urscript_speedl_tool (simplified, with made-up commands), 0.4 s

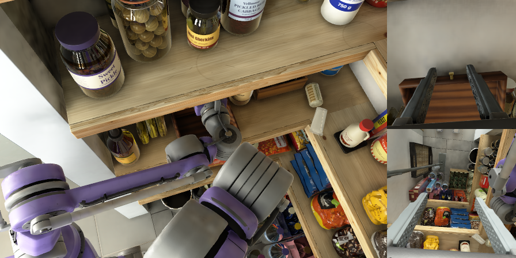R 68 595 84, 0 100 0, -30 0 95, 80. L 9 733 487, -29 10 95, 96 0 29, 50. Camera 952, 0 92 39, 100 0 0

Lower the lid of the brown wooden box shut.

right: speedl(in_tool([0.000, 0.000, 0.000, 0.00, 0.00, 0.00]), a=5)
right: rq_move(0)
left: speedl(in_tool([0.000, 0.000, 0.000, 0.00, 0.00, 0.00]), a=5)
left: rq_move(254)
